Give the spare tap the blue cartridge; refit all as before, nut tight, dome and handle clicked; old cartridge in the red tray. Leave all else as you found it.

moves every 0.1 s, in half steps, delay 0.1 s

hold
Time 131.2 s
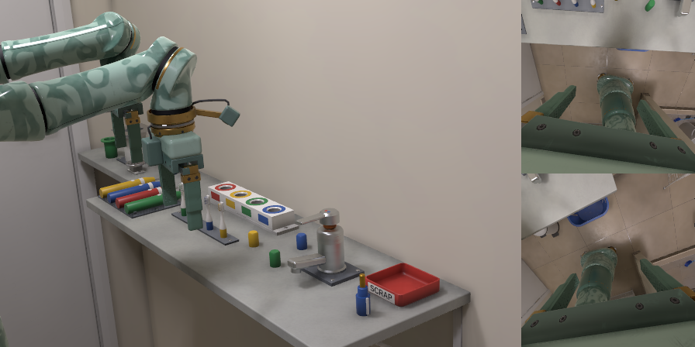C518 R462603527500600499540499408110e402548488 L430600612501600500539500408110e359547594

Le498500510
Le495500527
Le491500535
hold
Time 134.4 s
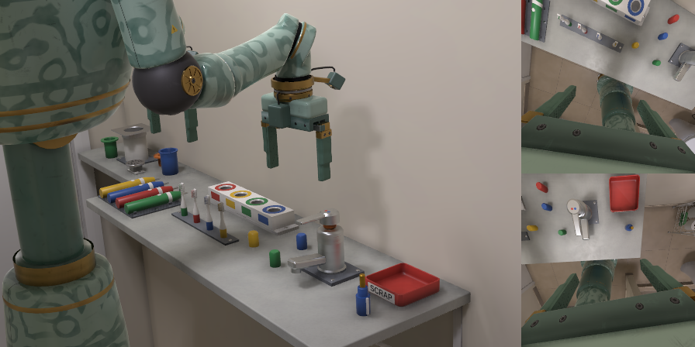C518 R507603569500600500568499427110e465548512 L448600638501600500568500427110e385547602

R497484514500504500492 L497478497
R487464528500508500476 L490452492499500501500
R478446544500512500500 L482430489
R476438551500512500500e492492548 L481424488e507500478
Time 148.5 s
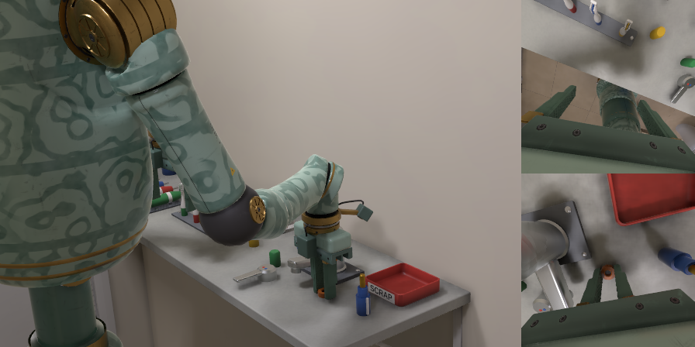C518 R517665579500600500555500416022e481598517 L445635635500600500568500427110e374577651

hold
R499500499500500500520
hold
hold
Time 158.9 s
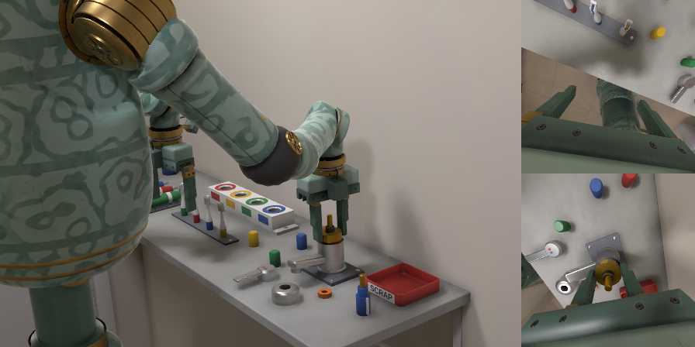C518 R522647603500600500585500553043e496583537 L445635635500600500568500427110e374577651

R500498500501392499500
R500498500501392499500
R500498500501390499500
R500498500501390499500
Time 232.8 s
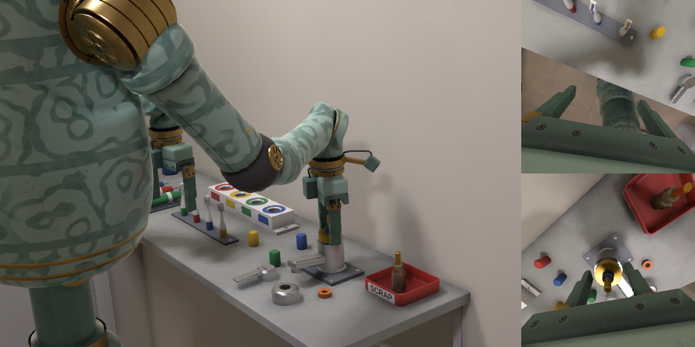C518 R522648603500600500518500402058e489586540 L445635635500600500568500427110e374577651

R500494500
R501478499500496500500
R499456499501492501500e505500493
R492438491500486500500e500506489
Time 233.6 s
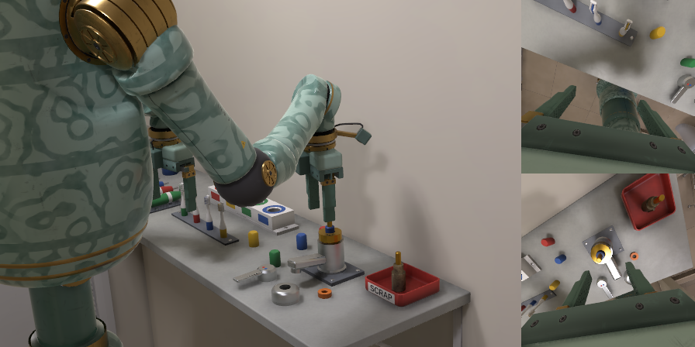C518 R517634597500600501534501406065e486590535 L445635635500600500568500427110e374577651

R434516425499476501503
R441530432499478501500
R447546442499480501500
R461562457499486501500
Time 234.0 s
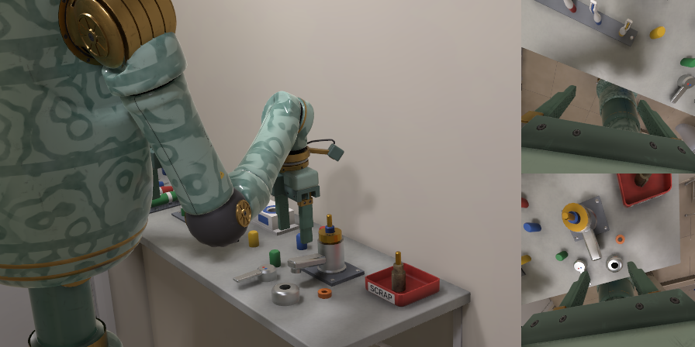C518 R503638582500600501550500413068e476599520 L445635635500600500568500427110e374577651

R476568473499492501500
R489558488
R496542496500498500500
R497522500
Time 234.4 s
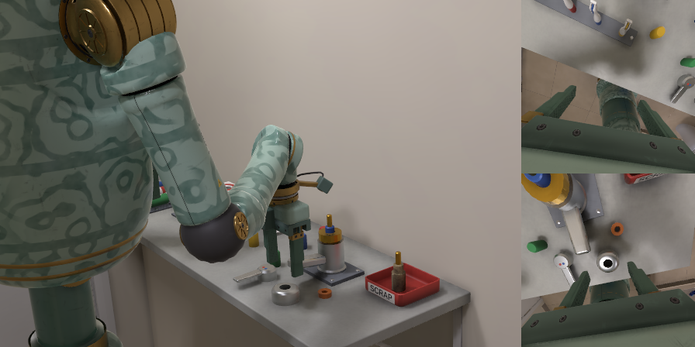C518 R499651578500600500554500416068e475601510 L445635635500600500568500427110e374577651

hold
R500500500
hold
R500502500
R499516499
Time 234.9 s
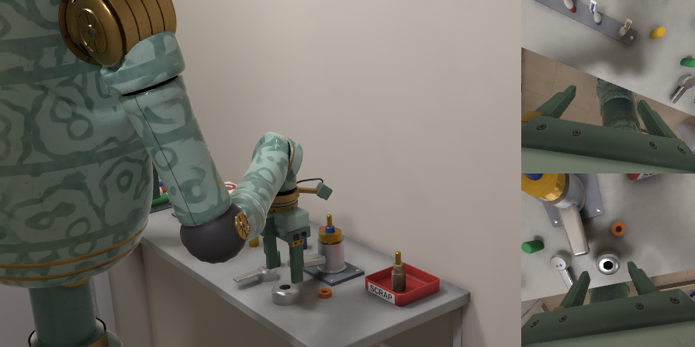C518 R499653578500600500555500416068e475601510 L445635635500600500568500427110e374577651

R499532499
R499540499
R499538501
R499534501
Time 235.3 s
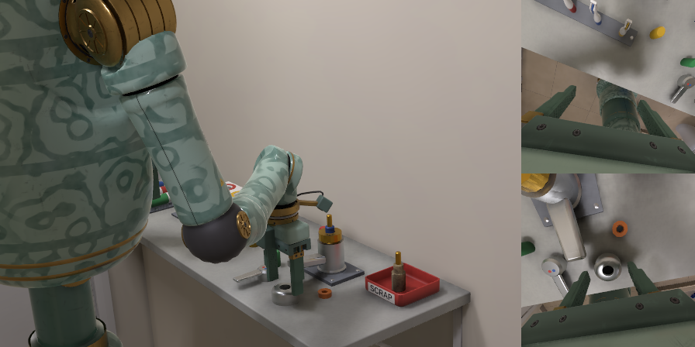C518 R499660577500600500555500416068e476601510 L445635635500600500568500427110e374577651

R499528501
R499516499
hold
hold
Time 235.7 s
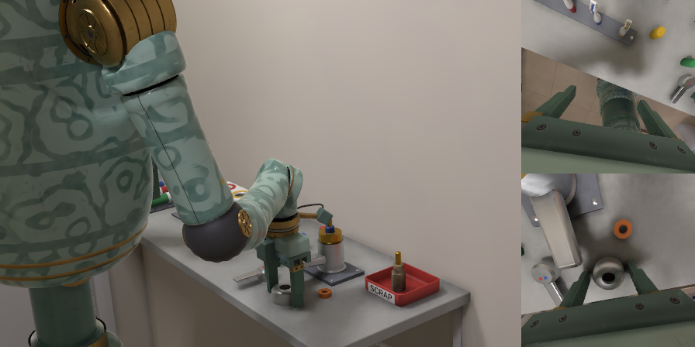C518 R498665577500600500555500416068e476601510 L445635635500600500568500427110e374577651

R500500500
R500500500500500500460
R500498500500500500460
R500498500500500500460
R500500500500500500490
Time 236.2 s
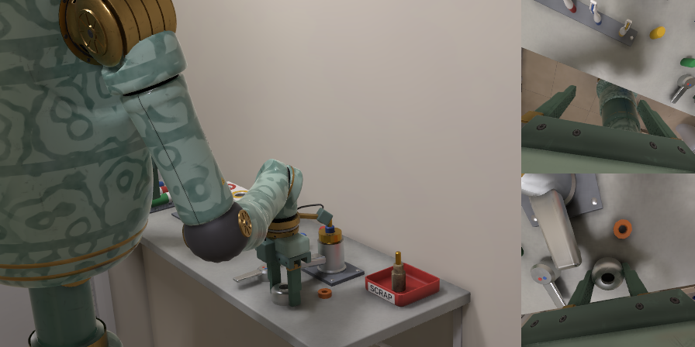C518 R499665577500600500555500416049e476601510 L445635635500600500568500427110e374577651

R500496500500500500490
R500476500500500500490
R499452499e503500494
R499428499
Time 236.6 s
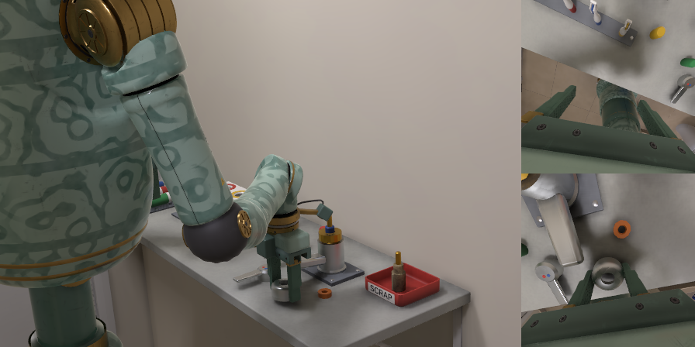C518 R499662578500600500555500416049e476601510 L445635635500600500568500427110e374577651

R503412500
R514404512
R524408527
R542426546
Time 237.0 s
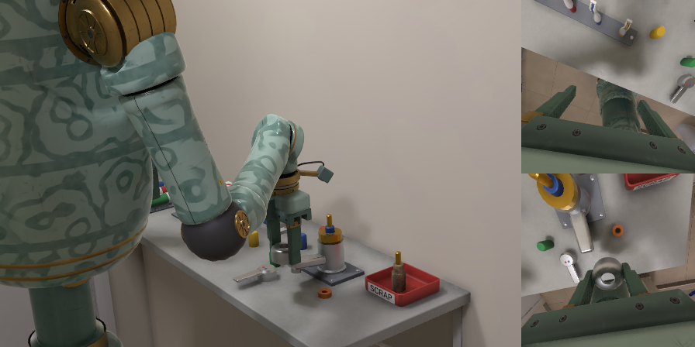C518 R500643579500600501555501416049e476601512 L444635635500600500568500427110e374577651

R555446560
R562464571
R563474572
R559482565
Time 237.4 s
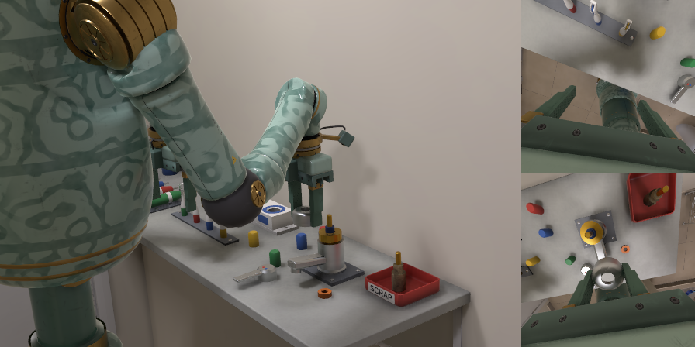C518 R512633593499600499554500416049e482595528 L445635635500600500568500427110e374577651

R550490555
R532506535
R516524518
R505536506
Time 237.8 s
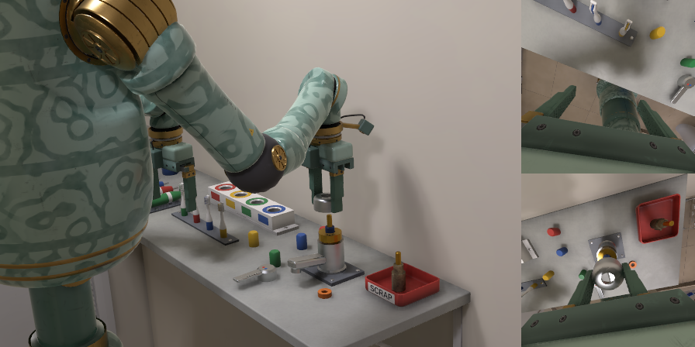C518 R522632603500600499554500416049e490586538 L445635635500600500568500427110e374577651

R501538501
R500536500
R500530500
R499518499
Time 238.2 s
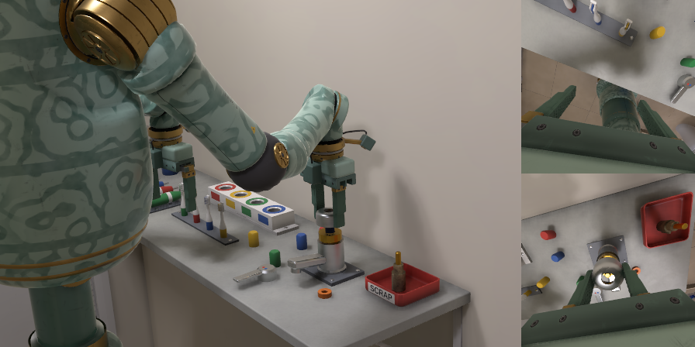C518 R522640603500600500554500416049e491586538 L445635635500600500568500427110e374577651

R499506499
hold
hold
R500502500
R499506499
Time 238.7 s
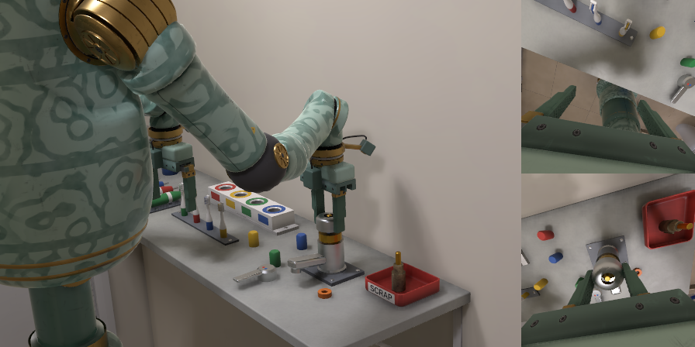C518 R522642603500600500554500416049e491586538 L445635635500600500568500427110e374577651

R499508499
R499510499
R500510500
R500508500
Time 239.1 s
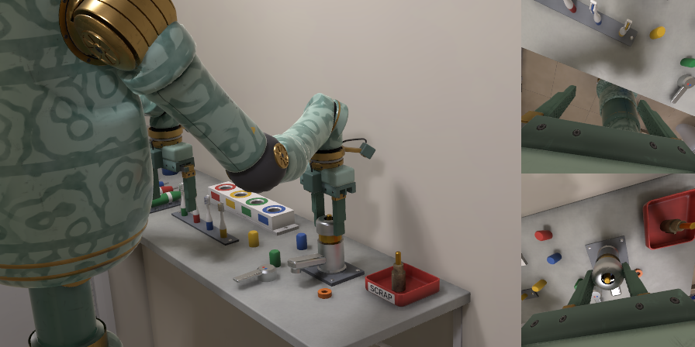C518 R522644603500600500554500416049e491586538 L445635635500600500568500427110e374577651

R500508500
R499510499
R499510499
R500510500
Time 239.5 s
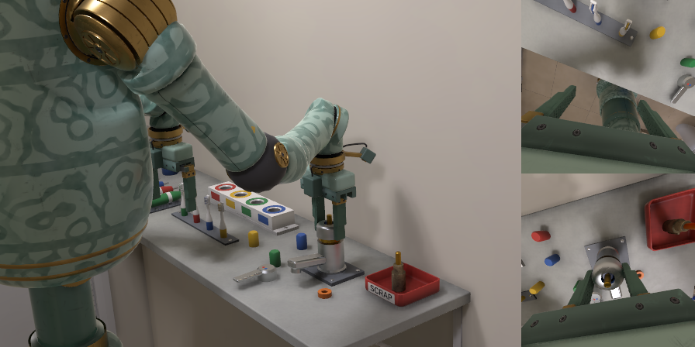C518 R522646603500600500554500416049e491586538 L445635635500600500568500427110e374577651

R500510500
R499508501
R497508500
R499512499
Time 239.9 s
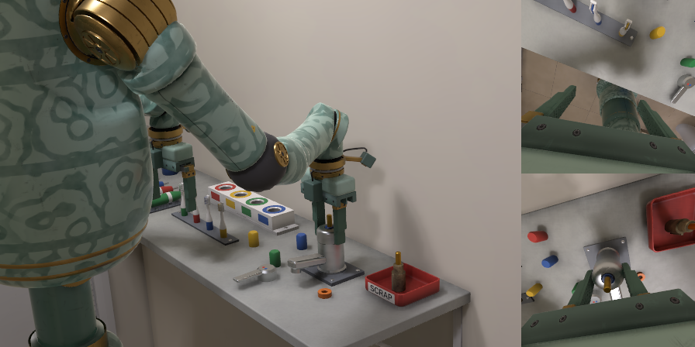C518 R522648603500600500554500416049e491586539 L445635635500600500568500427110e374577651

R499516499
R499520499
R497524500
R497528500
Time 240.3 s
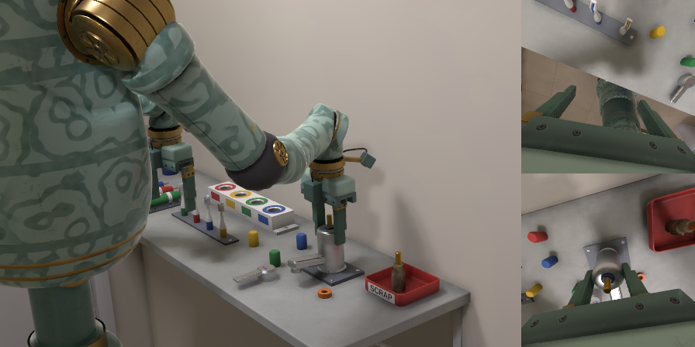C518 R522648603500600500554500416049e491585539 L444635635500600500568500427110e374577651

R501502501
R500502500
hold
hold
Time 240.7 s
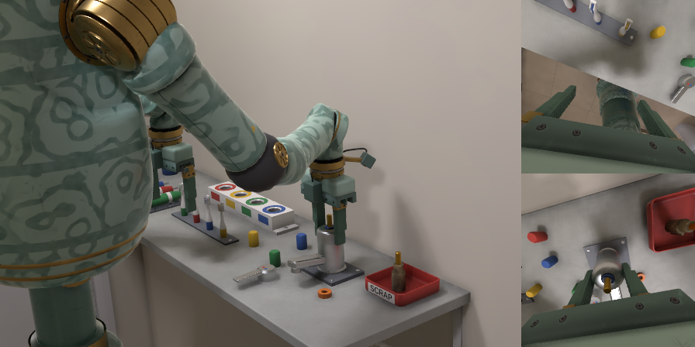C518 R522648603500600500554500416049e491586538 L445635635500600500568500427110e374577651

hold
hold
R497498500
R497496500
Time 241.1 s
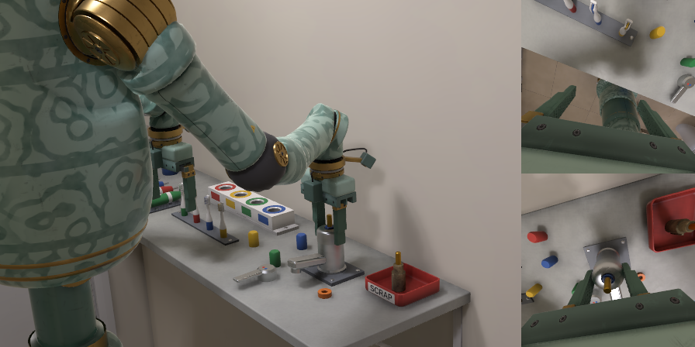C518 R522648603500600500554500416049e491586539 L445635635500600500568500427110e374577651

R497494500
hold
hold
R499498499
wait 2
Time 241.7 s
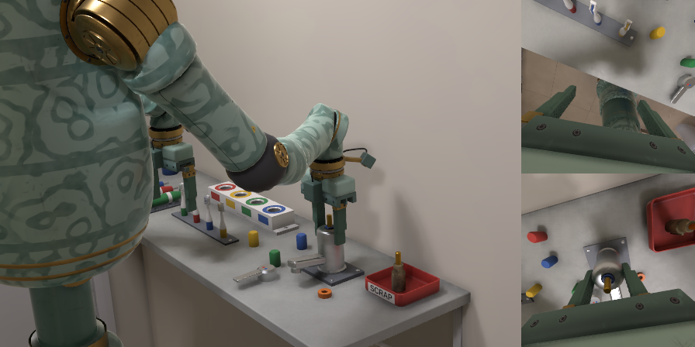C518 R522648603500600500554500416049e491586539 L445635635500600500568500427110e374577651

hold
R499498499500500500519
hold
hold
hold
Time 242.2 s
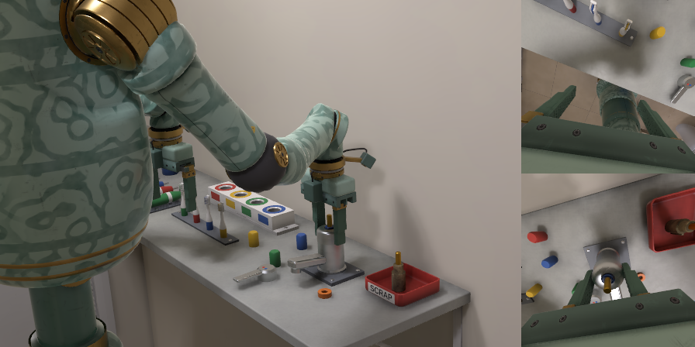C518 R522648603500600500554500416049e491586538 L445635635500600500568500427110e374577651

hold
hold
R500490500
R500466500
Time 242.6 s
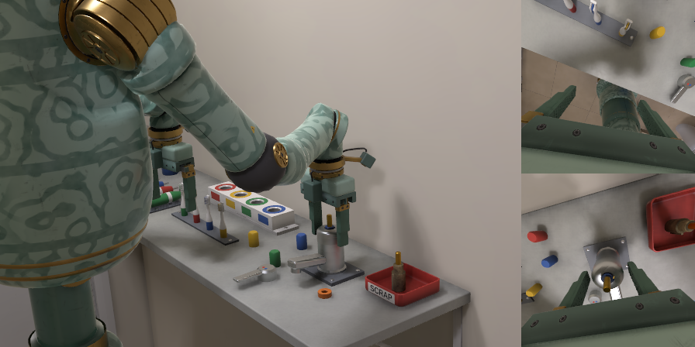C518 R522648603500600500554500416068e491586538 L445635635500600500568500427110e374577651

R498444491500500500495
R494430476
R491442451500500500487
R485478421
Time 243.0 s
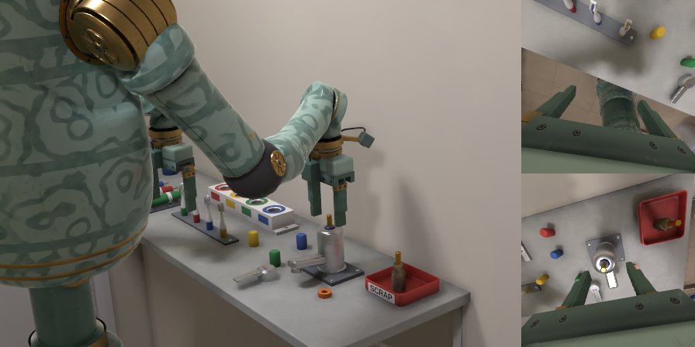C518 R521636600500600501554501416051e490588536 L445635635500600500568500427110e374577651

R482516406499500501492
R483544413
R486564434
R490580463
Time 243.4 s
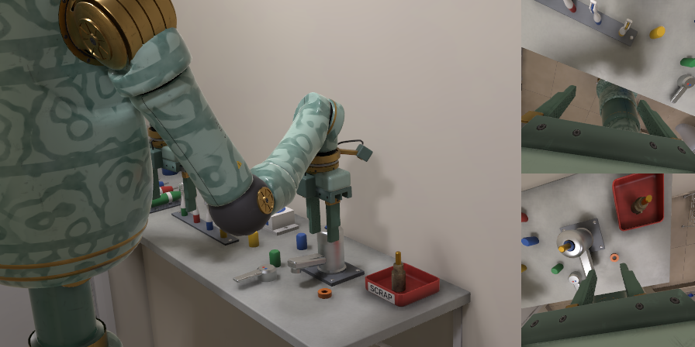C518 R517640582500600501554501416043e485596521 L445635635500600500568500427110e374577651

R496580484
R500564494
R499542499
R499520499
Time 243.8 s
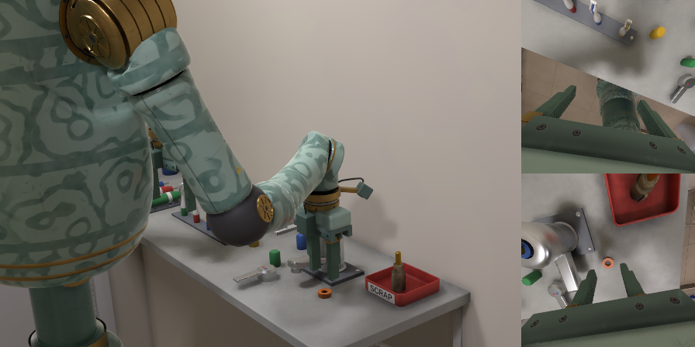C518 R517656579500600500555500416043e484598515 L445635635500600500568500427110e374577651

R500504500
hold
hold
R499516501
R497534500
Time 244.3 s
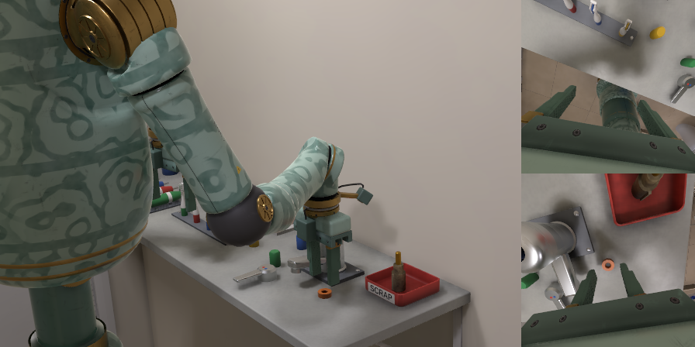C518 R517657579500600500554500416043e484598515 L445635635500600500568500427110e374577651

R497538500
R500530500
R500516500
R500506500
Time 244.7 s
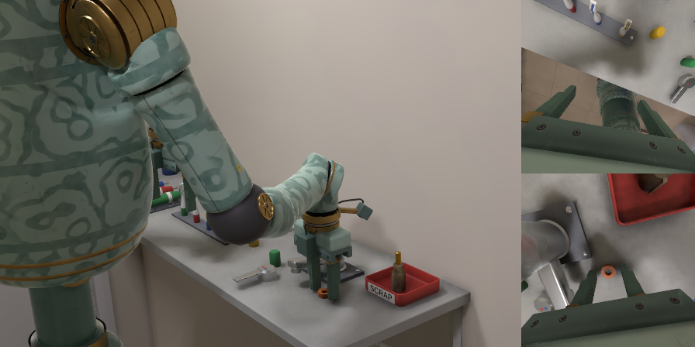C518 R517665579500600500555500416043e484597516 L445635635500600500568500427110e374577651

hold
hold
R500498500500500500474
hold
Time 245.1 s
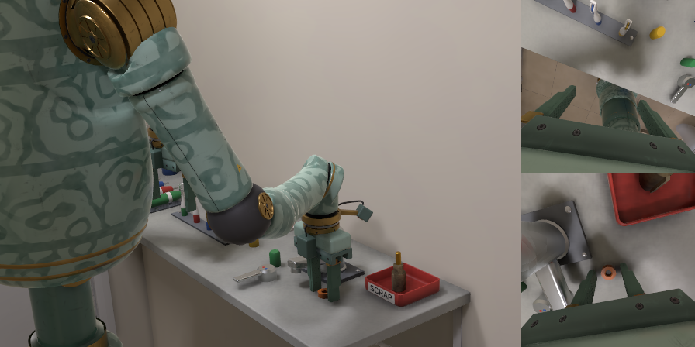C518 R517665579500600500555500416043e484597516 L445635635500600500568500427110e374577651

hold
hold
R499494499
R499474499500500500492
R500450500
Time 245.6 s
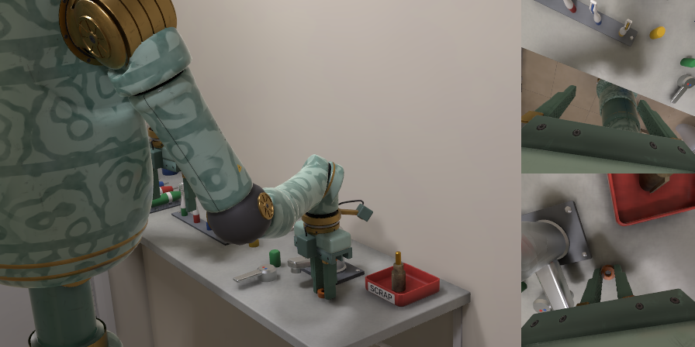C518 R517665579500600500555500416022e484597516 L445635635500600500568500427110e374577651

R501424499
R501406501e503498503
R504400516e506494524
R508404536e509486551
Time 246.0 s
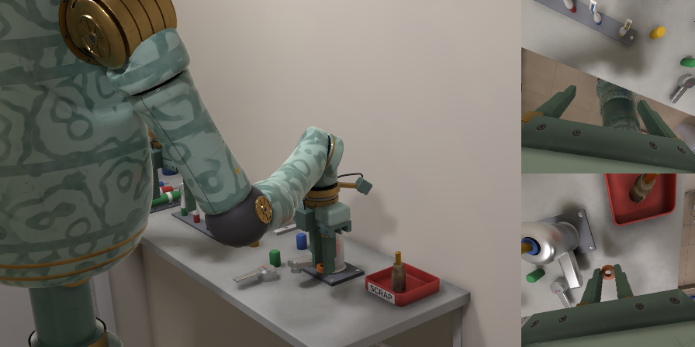C518 R517650579500600501555501416022e484598515 L445635635500600500568500427110e374577651

R514424566
R519446586
R519466586
R517478574
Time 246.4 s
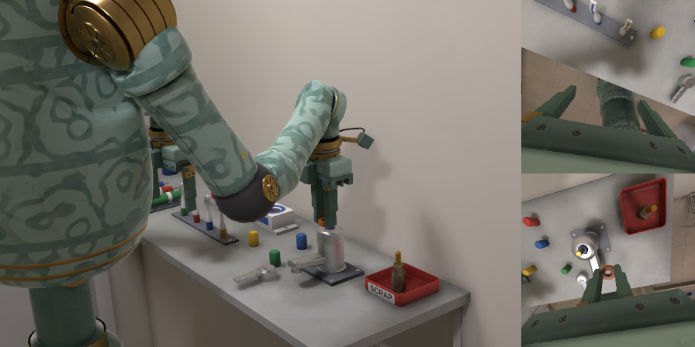C518 R520633592499600500554500416022e487592530 L445635635500600500568500427110e374577651

R509500549
R505518526
R502518509
hold
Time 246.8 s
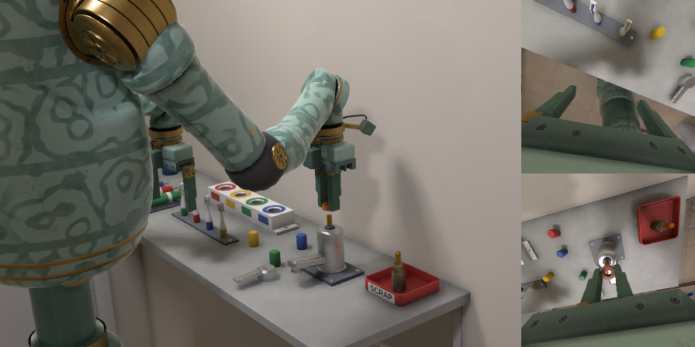C518 R522633603499600500554500416022e491586539 L445635635500600500568500427110e374577651

hold
hold
R499502499
R499506499
R499508499
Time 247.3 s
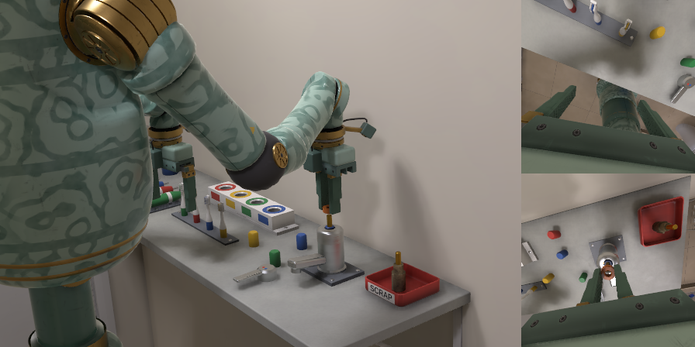C518 R522634603500600500554500416022e491586539 L445635635500600500568500427110e374577651

R500510500
R500510500
R500508500
R499508499
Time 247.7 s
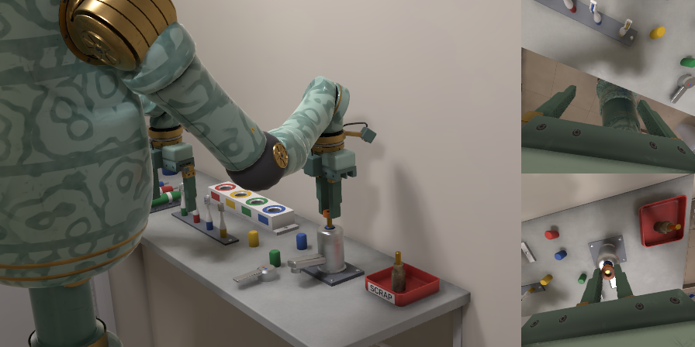C518 R522636603500600500554500416022e491586539 L445635635500600500568500427110e374577651

R499510499
R500510500
R500510500
R500508500
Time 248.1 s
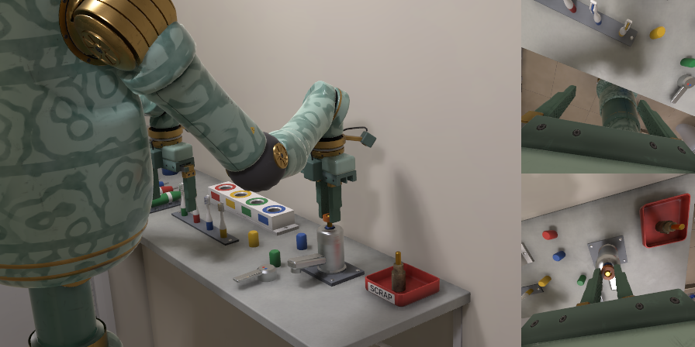C518 R522638603500600500554500416022e491586539 L445635635500600500568500427110e374577651

R499510499
R499510499
R500510500
R500508500
